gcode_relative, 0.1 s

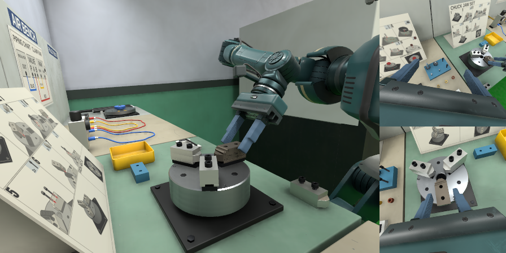R 446 -44 118, 64 17 -75, 25 -97 0, 50. L 393 317 318, 76 -25 -60, -40 -91 -13, 110. Base. Camera 624 343 263, -19 -95 -24, -98 21 -6

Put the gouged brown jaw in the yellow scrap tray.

T1 G91 G1 X2.3 Y0.7 Z-2.6
